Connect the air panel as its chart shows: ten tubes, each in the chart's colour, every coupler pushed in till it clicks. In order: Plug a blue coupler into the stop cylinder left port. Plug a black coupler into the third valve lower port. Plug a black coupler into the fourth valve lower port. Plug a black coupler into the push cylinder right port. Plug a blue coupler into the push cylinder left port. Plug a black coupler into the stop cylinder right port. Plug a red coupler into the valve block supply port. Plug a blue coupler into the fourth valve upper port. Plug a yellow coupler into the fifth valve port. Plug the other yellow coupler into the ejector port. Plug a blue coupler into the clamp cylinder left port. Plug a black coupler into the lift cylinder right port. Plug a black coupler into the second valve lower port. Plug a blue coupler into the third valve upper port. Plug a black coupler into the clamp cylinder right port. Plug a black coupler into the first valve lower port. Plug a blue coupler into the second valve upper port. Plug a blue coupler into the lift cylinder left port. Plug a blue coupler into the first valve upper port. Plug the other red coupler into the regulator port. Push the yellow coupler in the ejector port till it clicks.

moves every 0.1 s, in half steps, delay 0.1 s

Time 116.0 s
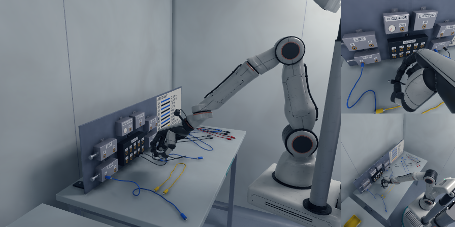C515 R481622525457584466449508586000t525552655i530578657m509564588r485561579l469560572e607503501

R472494497498524500500
R468498495496528499500
R455504492494542497500
R443510488490552496500
R440520484488554498500
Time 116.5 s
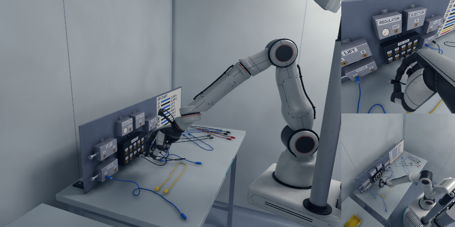C515 R469623524449583478482514597000t525552655i530578657m509564588r485561579l469560572e595506499

R442526484486554498500
R446530485486552498500t503518491
R450532485486548498500
R458532487486542500500
R461534491488534500500
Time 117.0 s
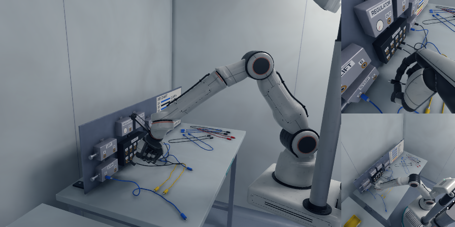C515 R454631521444583493529527592000t525553655i530578657m509564588r485561579l469560572e573518495

R464540500492522501500
R467542504494512501500t504518490
R476534508498504502500
R484524509
hold
